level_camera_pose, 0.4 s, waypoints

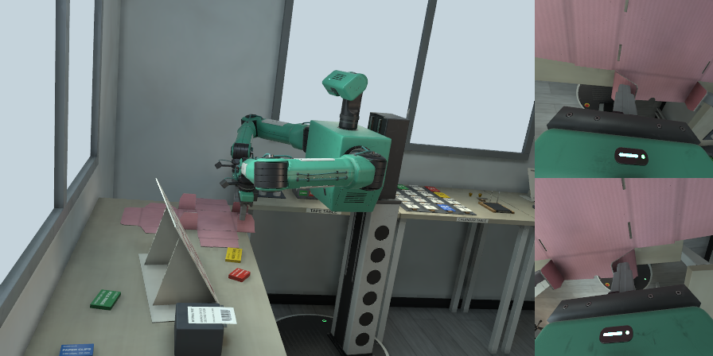R -50 677 2090, 3 99 -15, -16 15 98, 0. L -18 678 1898, -3 99 15, -16 -15 98, 0. Base. Camera 737, 3 26 97, 99 -12 0
R487669773503599485484515598000 L495669724497599515484485598000 B500500500

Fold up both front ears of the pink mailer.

R488677768501600496484504599000 L495678729499600504484495599000
